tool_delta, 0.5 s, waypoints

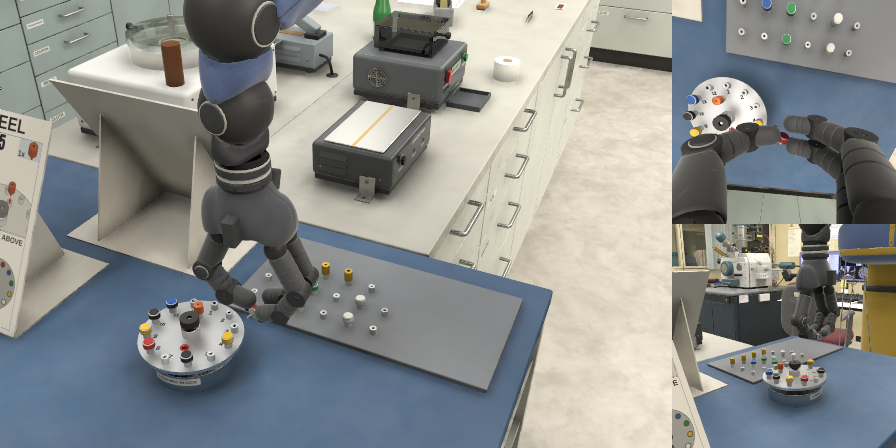R -94 549 652, 3 100 -1, 94 -3 -34, 4, tips 0 -16 158, 15 9 159, -15 13 160. Base. Camera 659, 0 55 84, 100 0 0

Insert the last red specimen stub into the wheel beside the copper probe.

R505482497501498575499t500501499i500501500m500499499 B500500500
